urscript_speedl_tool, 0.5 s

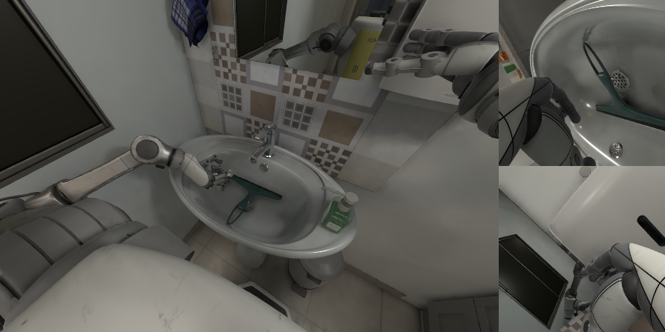R 232 73 308, -60 9 80, 79 -9 60, 104, tips 9 -10 133, 25 112 135, 7 113 135, -11 113 131. L -85 437 379, 66 40 63, -51 -39 77, 32, tips 14 -18 124, 17 -84 125, 6 -47 80, -11 -43 71. Camera 1389, 0 74 67, 100 0 0

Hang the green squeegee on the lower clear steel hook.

speedl(in_tool([0.000, 0.000, 0.000, 0.00, 0.00, 0.00]), a=5) # right
rq_move(0) # right
set_thumb([0.000, 0.000, 0.000]) # right
set_index([0.000, 0.000, 0.000]) # right
set_middle([0.000, 0.000, 0.000]) # right
set_ring([0.000, 0.000, 0.000]) # right
speedl(in_tool([0.012, -0.076, 0.067, 0.08, 0.41, -0.54]), a=5) # left
rq_move(178) # left
set_thumb([0.000, 0.000, 0.000]) # left
set_index([0.000, 0.000, 0.000]) # left
set_middle([0.000, 0.000, 0.000]) # left
set_ring([0.000, 0.000, 0.000]) # left
